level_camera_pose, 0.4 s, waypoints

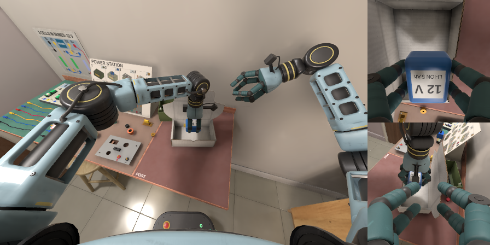R 202 278 392, -82 56 12, 1 -20 98, 25, tips 19 -20 131, 19 21 131, -19 21 131, -19 -21 131. L 44 454 369, -1 100 -1, 0 -1 -100, 51, tips 19 32 131, 19 -34 131, -19 -34 131, -19 33 131. Base. Camera 1368, 0 76 65, 100 0 0
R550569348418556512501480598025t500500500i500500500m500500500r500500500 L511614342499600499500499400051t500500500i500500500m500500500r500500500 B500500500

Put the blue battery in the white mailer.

R545575359418556513501479598025 L511633346500600500499500400036t500479495i500535489m500534489r500467489
